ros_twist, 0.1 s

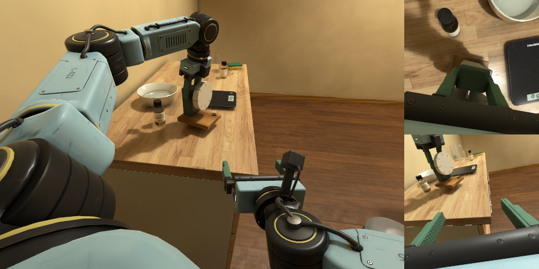R 355 264 87, 56 79 -26, 82 -57 1, 110. L 430 621 124, -8 22 -97, 93 38 1, 50. Camera 74 72 399, 49 66 -57, 81 -59 0

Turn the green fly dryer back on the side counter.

right_twist: {linear: {x: 0.000, y: 0.000, z: 0.000}, angular: {x: 0.00, y: 0.00, z: 0.00}}
right_gripper: {position: 0.110}
left_twist: {linear: {x: 0.007, y: 0.035, z: -0.075}, angular: {x: -0.04, y: 0.05, z: 0.14}}
left_gripper: {position: 0.040}
